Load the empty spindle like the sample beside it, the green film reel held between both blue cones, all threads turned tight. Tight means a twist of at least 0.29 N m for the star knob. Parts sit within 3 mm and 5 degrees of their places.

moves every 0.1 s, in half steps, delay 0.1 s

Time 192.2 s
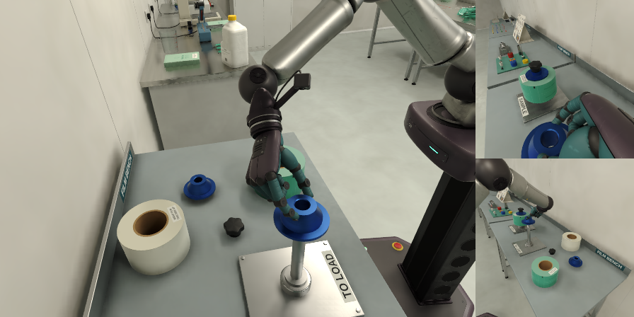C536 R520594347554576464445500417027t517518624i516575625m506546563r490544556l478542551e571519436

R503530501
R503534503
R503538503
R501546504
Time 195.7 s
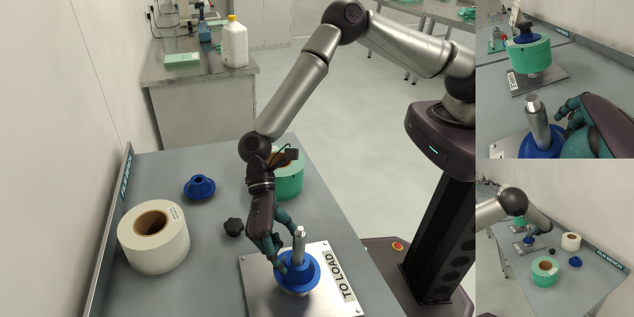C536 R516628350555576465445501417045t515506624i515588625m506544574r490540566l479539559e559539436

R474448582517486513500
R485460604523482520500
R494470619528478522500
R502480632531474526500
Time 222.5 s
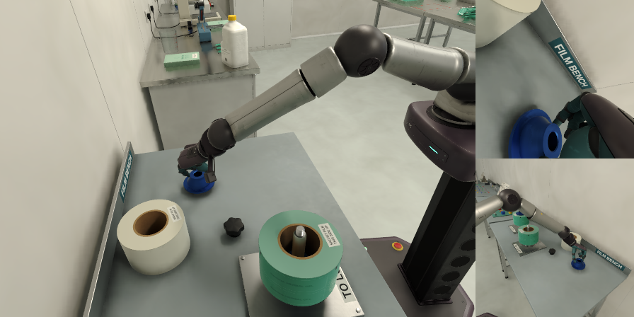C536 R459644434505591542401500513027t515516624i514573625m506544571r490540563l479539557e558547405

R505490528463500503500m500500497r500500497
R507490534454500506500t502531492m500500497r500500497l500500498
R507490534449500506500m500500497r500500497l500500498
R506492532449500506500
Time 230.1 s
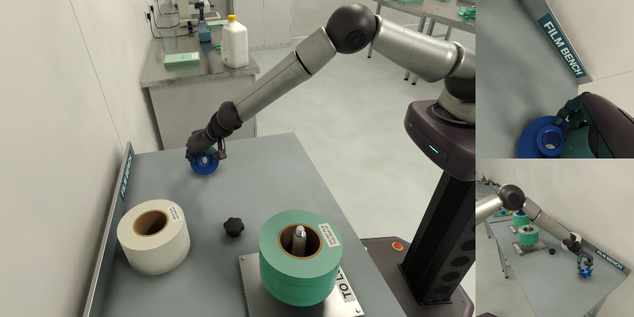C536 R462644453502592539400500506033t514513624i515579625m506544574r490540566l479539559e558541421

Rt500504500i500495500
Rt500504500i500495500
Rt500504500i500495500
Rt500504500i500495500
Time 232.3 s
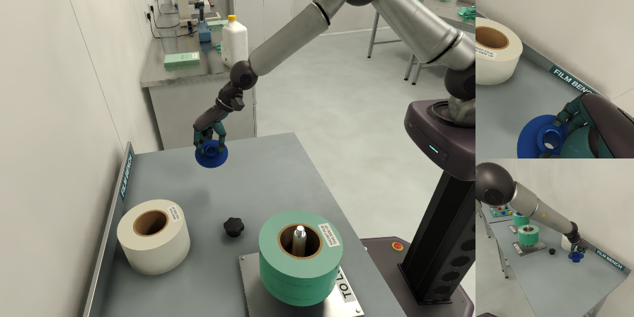C536 R474620432501599489401500487023t515520624i515571625m507545563r490542557l478541551e576523461

R565424389472458492500
R564428387474456492500
R566430384476454491500
R565434382478454490500
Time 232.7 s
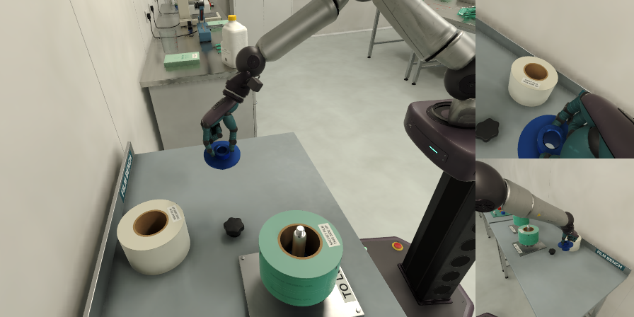C536 R484608413509596475406500465022t514521624i515571625m507545563r490542556l478542551e581524469

R567436382480454490500
R566440380484454488500
R566442380486454488500
R568446377488454489500
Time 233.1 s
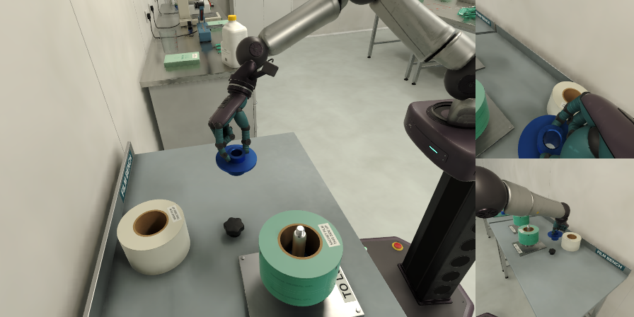C536 R495598394522593470418500442022t514521624i515571625m507545563r490542556l478542551e579526468

R568452377488456489500e464520467
R569458375491460490500e462518460
R570468372491464490500
R570480372493468492500
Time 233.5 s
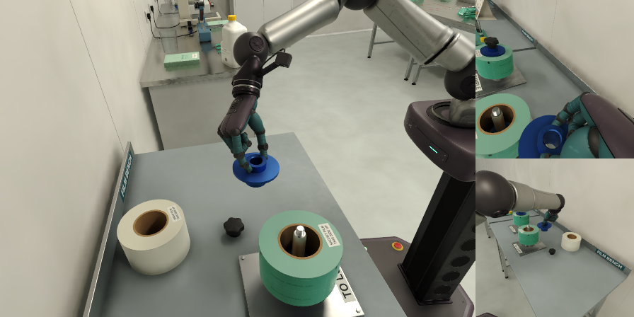C536 R506591374534589471435500424022t514521624i515571625m507545563r490542556l478542551e573528462

R571496374494470494500
R566510386496474495500
R559522401497480497500
R544522427499486496500
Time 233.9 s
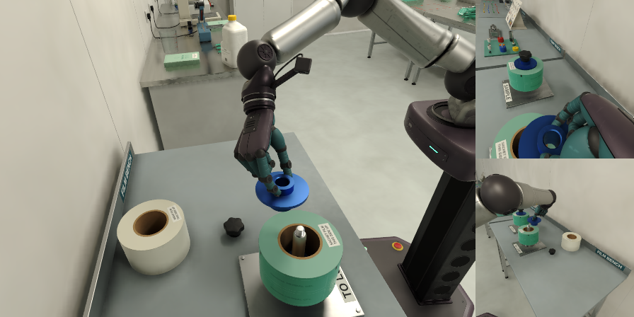C536 R516590354542587475448500415022t514521624i515571625m507545563r490542556l478542551e567531453

R526516458
hold
hold
hold
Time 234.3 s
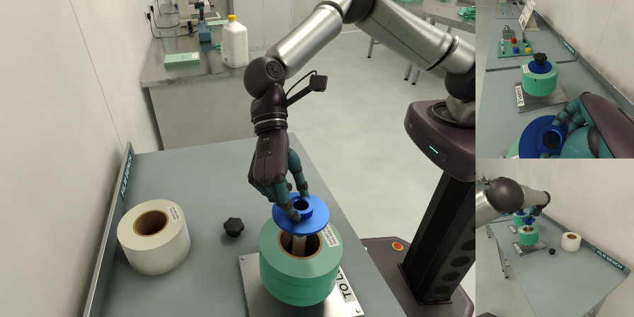C536 R520593346544587476452501412022t514521624i515571625m507545563r490542556l478542551e565532450

hold
hold
R506496504t506538486r500501500
R508496504
R508502504
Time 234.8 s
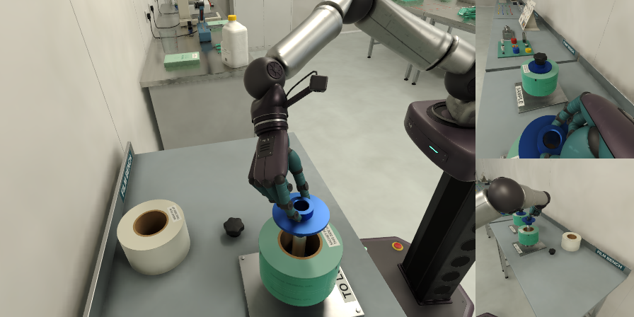C536 R521593346544587476452501412022t514520624i515571625m507545563r490543556l478542551e566532450

R506510504
R503520503
R501526504
R503530501
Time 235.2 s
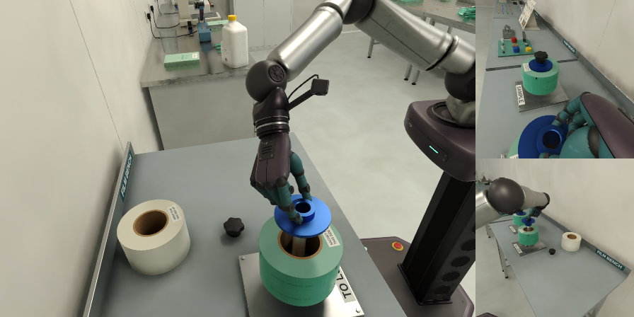C536 R521596347544587476452501412022t515520624i515571625m507545563r490543556l478542551e565533451

R503534501
R503538501
R503540503
R501540504
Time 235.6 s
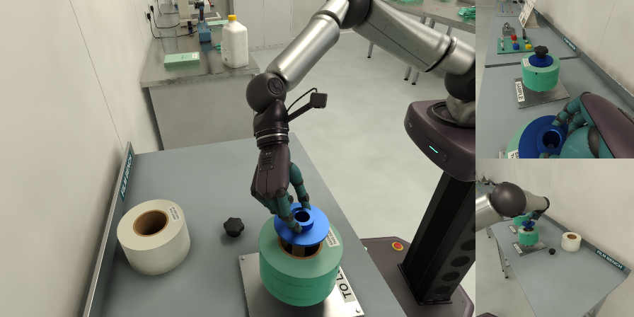C536 R521603347544587476452501412022t515520624i515571625m507545563r490543556l478542551e564536451

R503540503
R503538501
R503534501
R501526502
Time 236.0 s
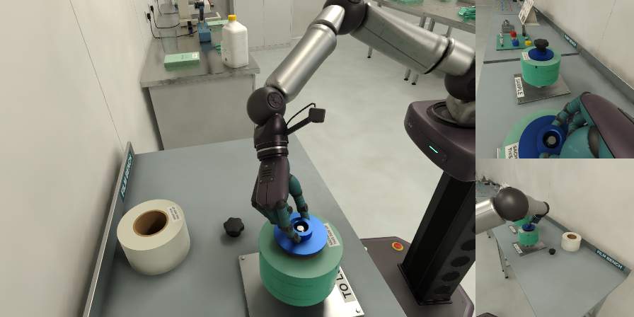C536 R521609347544586476452500412022t515520624i515571625m507545563r490543556l478542551e562539451

R503520501t503530491i505470489
Rt501510498i501489498
R503506501t500499500i499501500
Rt500497500i498503500
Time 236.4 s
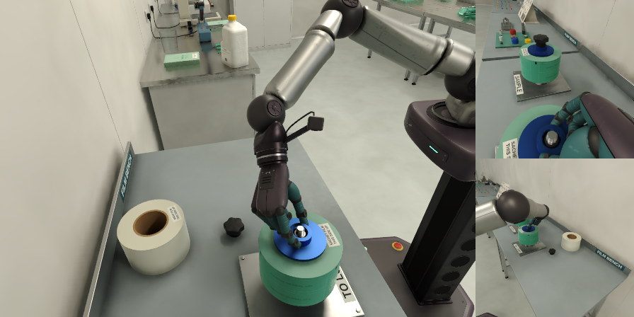C536 R521612347544587476452501412025t514519624i515572626m507545563r490543556l478542551e561540450

Rt501496500i500505500
Rt501489500i500512500m500499505r500498503l500498504
Rt501492500i500509500m500499506l500499503
Rt500496500i500505500m500500506r500498507l501498506
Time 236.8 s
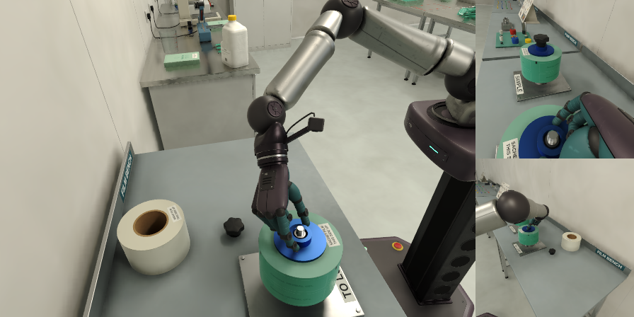C536 R521612347544587476452500412038t515510624i515583626m507544567r490542558l478540553e561540450

Rt500501500m500500506r500500504l501499503
Ri500499500m500500505r500499503l500500502
Rr500500502l500500502
Rm499500502
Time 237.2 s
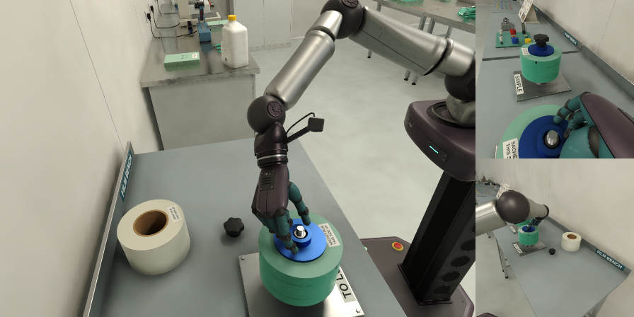C536 R521612347544587476452501412037t515511624i515582626m507544573r490541563l478540557e561540450

Rr500500502
Rm500500501r500500502l500500502
hold
R499490504t500494500i500506500l501500501
R492478507
R485462511e504496505
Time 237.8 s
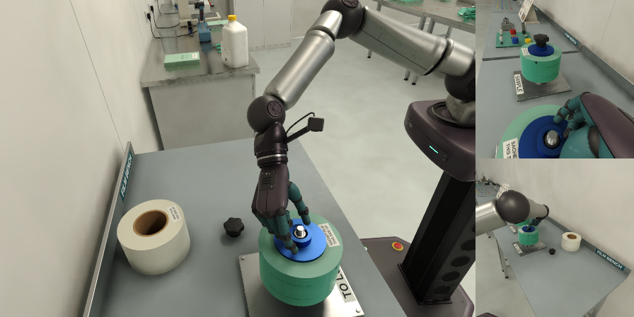C536 R521611347544587476452500412043t515507625i515587626m506544574r490541566l479539559e561540451

R476448516
R466448526501496504500
R455456536502490508500
R443478550505482515500
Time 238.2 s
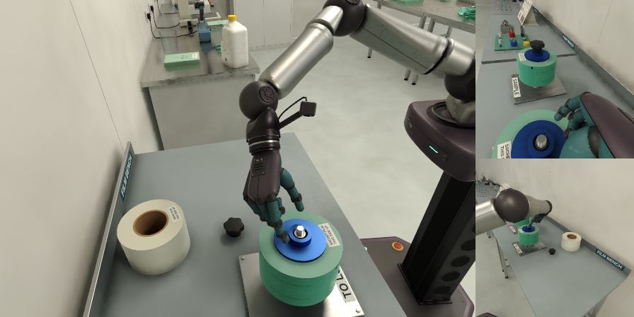C536 R516604350543587477453500412046t515505624i515588626m506544574r490541566l479539559e562539451

R434500561506476519500
R427524572508470525500
R426546578507466529500
R430566582508462531500
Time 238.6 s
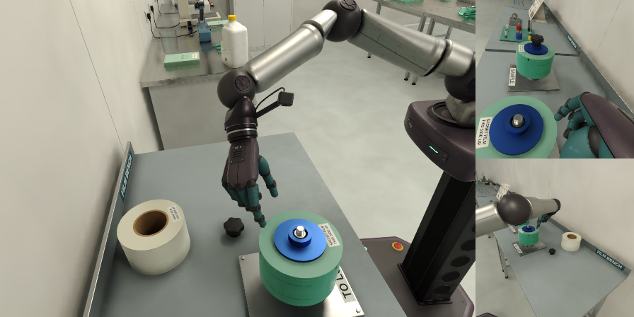C536 R504606361535593487467499406046t515505624i515588626m506544574r490541566l479539559e560544450

R436584582508460531500
R442596580506460532500
R451604577504460532500
R460606572504460532500
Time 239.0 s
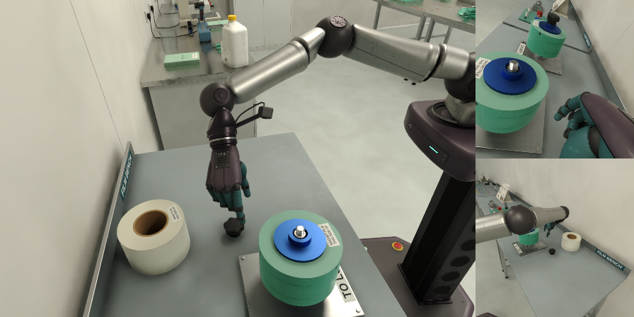C536 R493621374520598496489498401046t515505624i515588626m506544574r490541566l479539559e556555450

R468606565502462531500
R476596556501466529500e490564509
R483584545499470523500e495562510
R490560533499478517500
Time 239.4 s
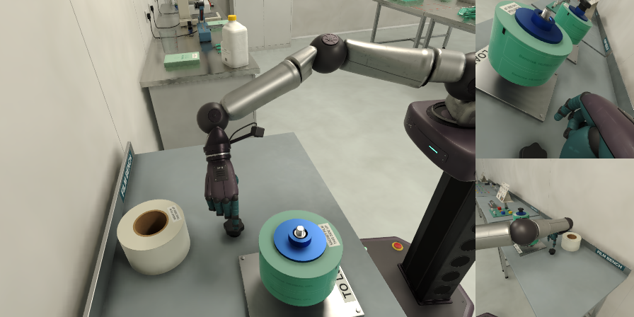C536 R488637384505600500509499400046t515505624i515588626m506544574r490541566l479539559e555565452

R495534518501486510500
hold
hold
hold
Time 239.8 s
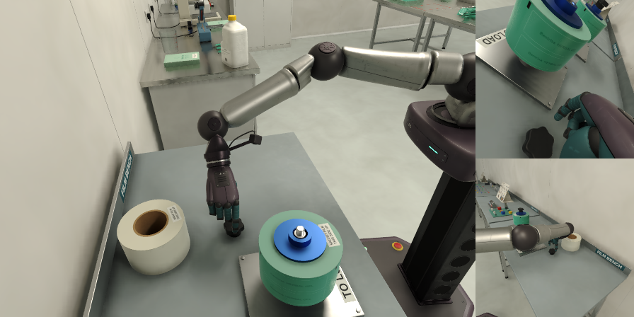C536 R487642386500600500515500401046t515505624i515588626m506544574r490541566l479539559e555568452

hold
R502514499
R502528499
R502540499
R503538501t500505500i500496500
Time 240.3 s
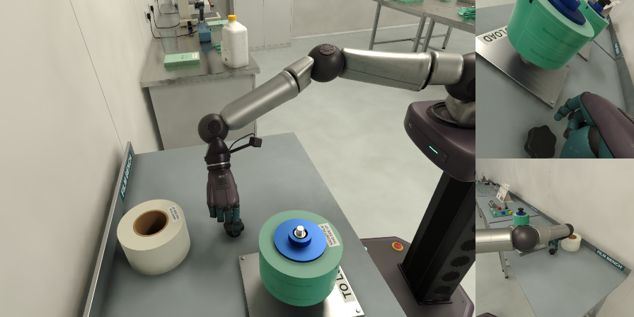C536 R487645386500600500515500401046t515505624i515588626m506544574r490541566l479539559e555570452

R503530501
R503520501t500505500
Rt500504500i500496500
Rt500504500i500496500
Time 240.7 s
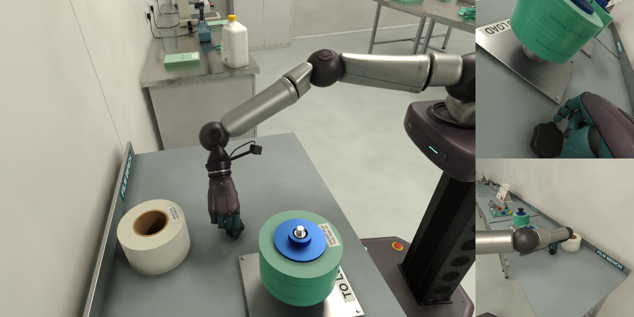C536 R487650386500600500515500401038t515511624i515584626m506544574r490541566l479539559e554572451

Ri500496500
Rt500503500i500496500
Rt500503500i500495500
Rt500499500i500499500
Rt501511499i501489499m500500499r500500499l500500499
Rt501523496i502478496m500500497r500500497l500500497
Rt502531493i503471492
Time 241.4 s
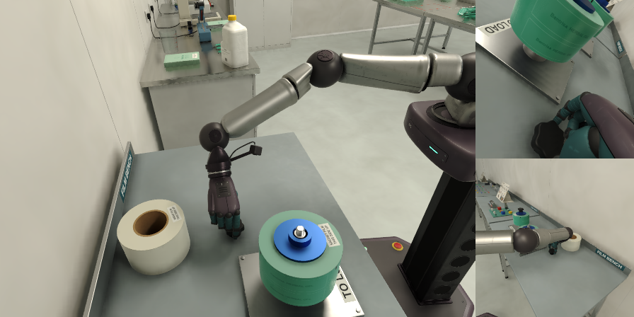C536 R487650386500600500515500401032t515514624i515578626m506544574r490541565l479539559e554572451

Rm500500497r500500497
Rt503532492i504469491m500500497r500500497l501501498
Ri504470492m500500497l501501498
R503492501m500500497r500500497l500501498
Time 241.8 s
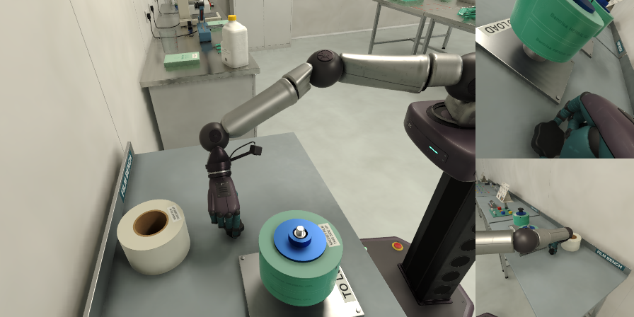C536 R487650386500600500515500401031t515515624i515577625m506544570r490541561l479540556e554572451

R503480501
R506458498498498501500m500500497r500501497l500500498
R510430491498492501500
R519406481500484500500m500500497l500501498
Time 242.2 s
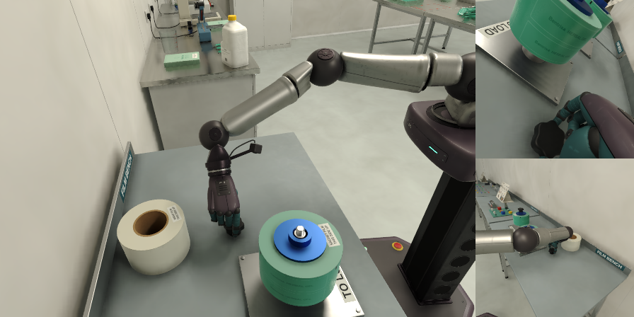C536 R487646386500600500515500401031t515515624i515577625m506544566r490541558l479541553e555569452

R527386472500476500500m500500497r499501498l500501498
R535374464500470500500
R541368457500466500500e502442472
R549368449500462500500e501446464
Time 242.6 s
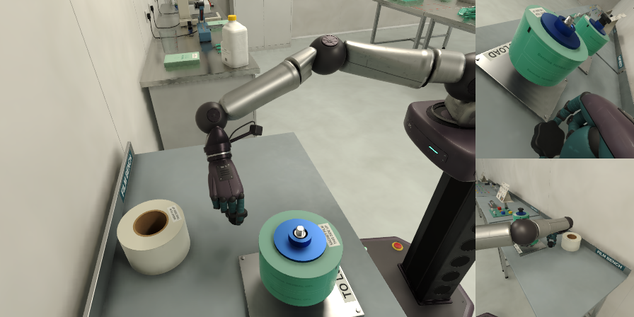C536 R491629381500600500528500404031t515515624i515577625m507544563r490542556l478542551e555559449

R555372442500460500500
R563380434500458500500
R568390425500456500500
R576408417500456500500
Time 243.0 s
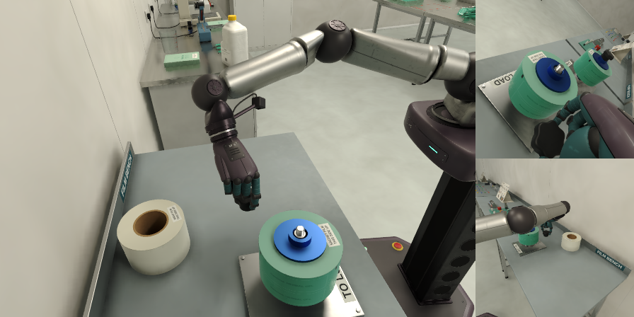C536 R499609372499600500549500413031t515515624i515577625m507544563r490542556l478542551e556550443

R581426413499458498500
R581450413499460498500
R580472415499464498500
R570494425500468500500
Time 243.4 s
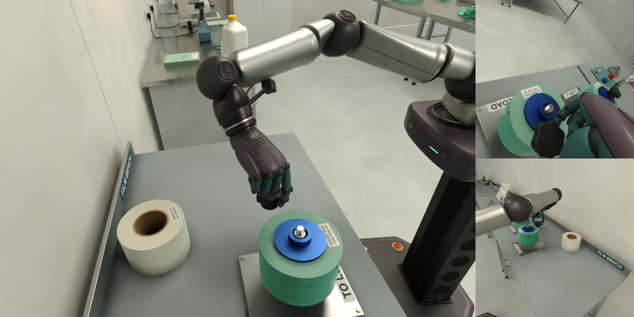C536 R511597357500600500568500426031t515515624i515577625m507544563r490542556l478542551e556546433

R561512436500474500500e494512456
R545518456500482500500
R527514474
hold
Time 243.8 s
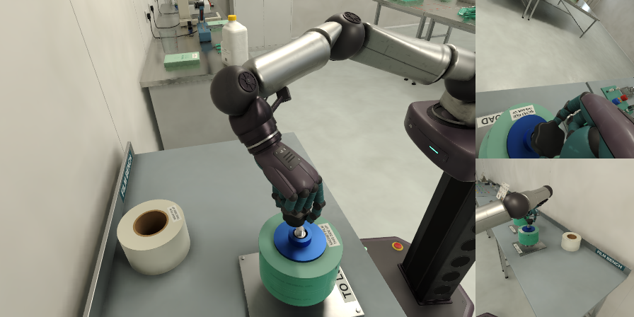C536 R520599347500600500577500437031t515515624i515577625m507544563r490542556l478542551e555547427

hold
hold
hold
R503506503
R504514505
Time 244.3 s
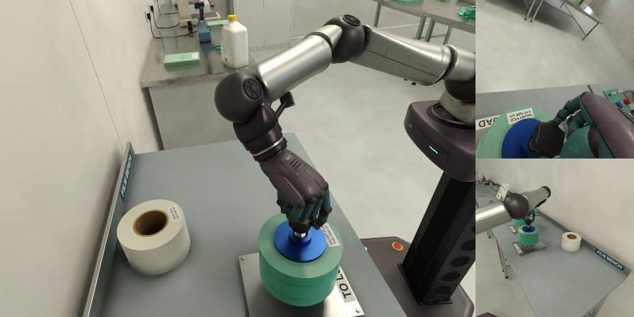C536 R521599346500600500578500437031t515515624i515577625m507544563r490542556l478542551e555547427

R504518505
R504516505
R503512503
R503508501500506500500
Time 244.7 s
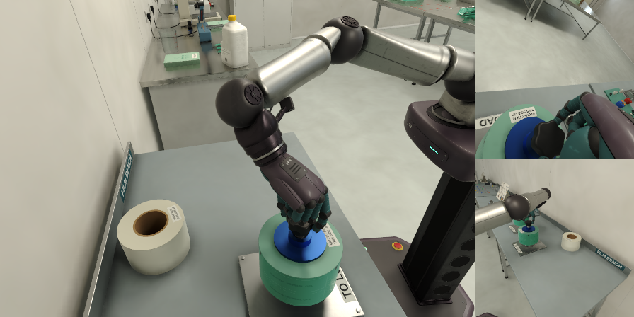C536 R521602346500600500578500437031t515515624i515577625m507544563r490542556l478542551e555548428

R503504501500540500500
R503502501500580500500
R504502501500612500500
R504502501500628500500e549414593
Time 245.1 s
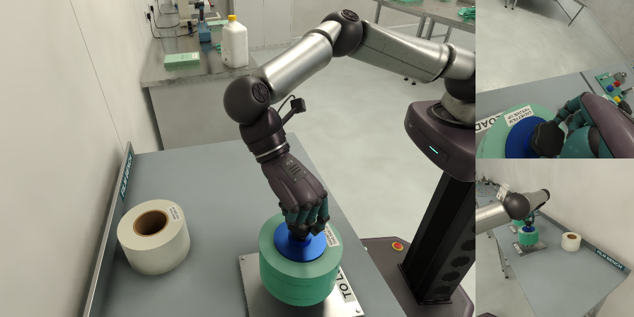C536 R521603346500600501553501415031t515515624i515577625m507544563r490542556l478542551e557543437

R504502501498632501500
R504502499498634501500
R504504499498634501500
R506504498498632501500
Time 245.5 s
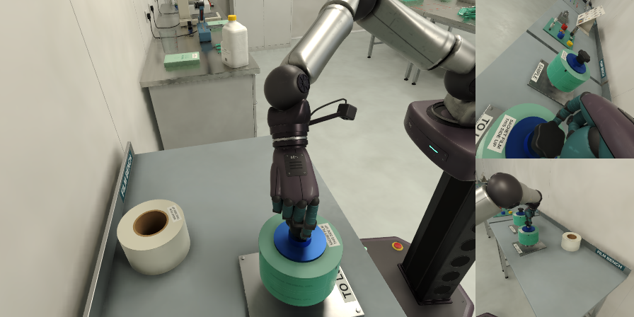C536 R521603346500600502484502401031t513514624i515576625m507544563r490542556l478542551e569523443

R504504499498622501500
R502504499498610501500
R502502499499600503500t509533492m500501500r500501500e617418349
R502502499499594503500
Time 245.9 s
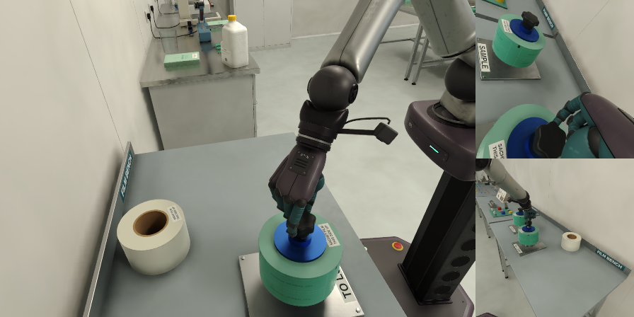C536 R521603346501600501428502430031t511514624i515576625m507544563r490542556l478542551e588503422

R502502499499592503500
R501502497499594503500
R501502497499604503500e573502374
R501500496501618502500
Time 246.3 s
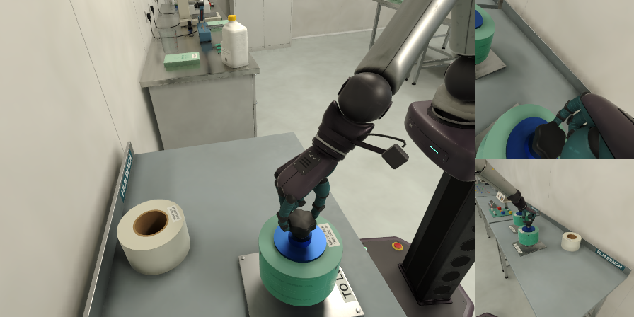C536 R521603347501600500403501475031t512514624i515576625m507545563r490543556l478542551e602499401

R501500496501628502500t509533492i503472493
R499500496501634504500
R499500496501634504500
R501502496501624504500t507524496i503480496
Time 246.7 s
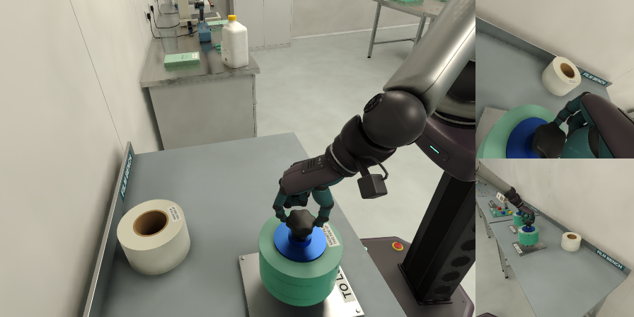C536 R521603347501600500410501544032t512514624i514576625m507545563r490543556l478542551e606505385

R501502496501588502500t502507500i501494500
Rt500499500i501501500
R499502496500520500500t501496500i501502500
R502500499t501494500i501504500m500500501
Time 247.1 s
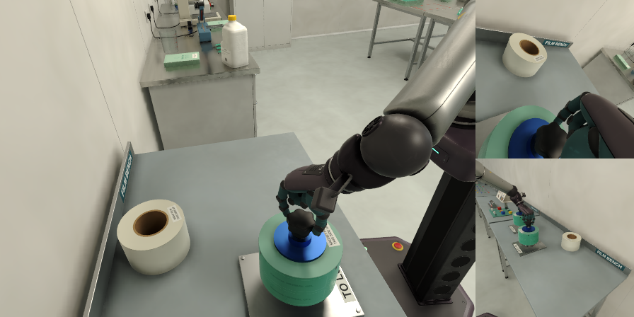C536 R521603346500600500433500574035t512512624i514580625m507545563r490543556l478542551e603511377

Rt503490500i501510500m500499505r500498504l501498503
Rt502494500i501510500m500498507r500499504l501498505
Rt502498500i501505500m500499508r500498507l500499504
R504498501503500501500m500500506l500499502
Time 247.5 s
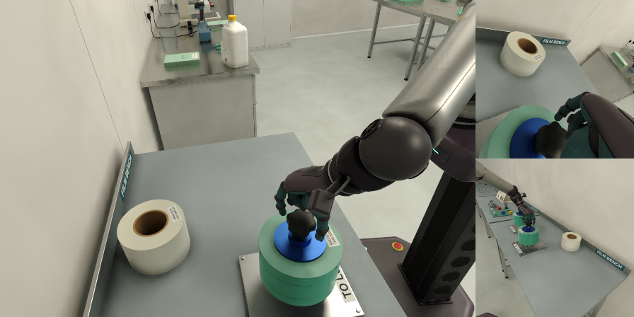C536 R521603346500600500434500575046t514505624i515589625m507543570r490541561l479540555e603511377

R508500498509500508500i500498500r500499505l500500502
R514502491515500514500m500500502r500500502
R520506485521500519500t500501500r500500502l500500502
R526506483521500519500
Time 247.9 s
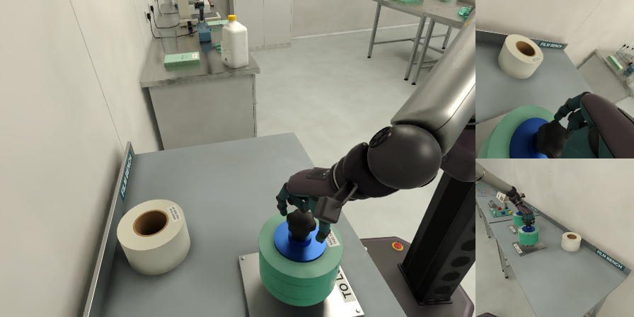C536 R522604345494600506434491575045t515506624i515588625m506543574r490540565l478540557e605513373

R534506493515498514500l500500502
R543502503507494508500
R552500504503492503500i499494500l501500501
R553498495500492500500i499491501
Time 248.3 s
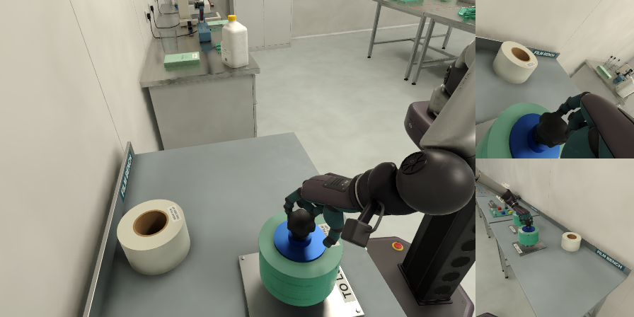C536 R527605345488598513434482573048t515506624i515595624m506543574r490540566l478539559e610513371

R548498480500492500500i499488501
R540498466500492500500i501486501
R527498453500490500500i503484502
R512498446498488501500i505482502
